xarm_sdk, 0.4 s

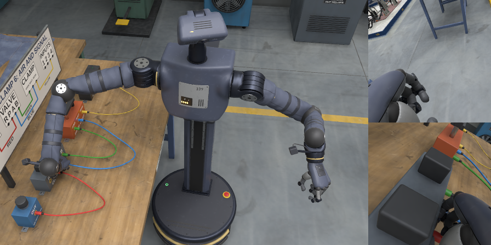R 377 -571 35, 2 -20 -98, -100 -9 0, 1, tips 17 35 105, 19 57 108, 6 46 63, -10 43 56, -22 42 51. L 402 480 217, 14 -19 -97, -82 -57 -1, 14, tips 17 -26 106, 17 -68 108, 6 -44 74, -10 -40 66, -22 -39 59. Base. Camera 1221 187 1366, -68 -14 -72, -20 98 0
right.set_servo_cartesian([377.1, -571.0, 35.3, -179.8, -11.8, -85.1])
right.set_gripper_position(12)
right.move_thumb(17.0, 35.0, 105.5)
right.move_index(18.7, 57.1, 107.9)
right.move_middle(6.4, 45.6, 62.7)
right.move_ring(-10.2, 42.9, 55.5)
right.move_little(-21.8, 41.7, 50.9)
left.set_servo_cartesian([401.7, 479.8, 217.1, -179.6, -13.9, -55.0])
left.set_gripper_position(127)
left.move_thumb(17.3, -26.4, 106.0)
left.move_index(17.2, -67.6, 107.6)
left.move_middle(6.5, -43.9, 73.8)
left.move_ring(-9.7, -40.3, 65.6)
left.move_little(-21.7, -39.3, 59.1)
base.move(0.0, 0.0, 0.0)

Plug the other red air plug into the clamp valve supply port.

right.set_servo_cartesian([377.1, -568.8, 34.4, -180.0, -11.9, -85.1])
right.set_gripper_position(23)
right.move_thumb(16.6, 33.1, 105.7)
right.move_index(18.9, 58.1, 107.7)
right.move_middle(6.5, 45.6, 63.0)
right.move_ring(-10.1, 42.6, 55.5)
right.move_little(-22.0, 41.7, 51.2)
left.set_servo_cartesian([401.8, 479.8, 217.1, -179.6, -13.9, -55.0])
left.set_gripper_position(130)
left.move_thumb(16.5, -26.4, 106.0)
left.move_index(17.4, -68.3, 107.8)
left.move_middle(6.5, -43.9, 73.6)
left.move_ring(-9.8, -40.4, 65.6)
left.move_little(-21.5, -39.3, 59.2)
base.move(-0.2, 0.0, 0.0)
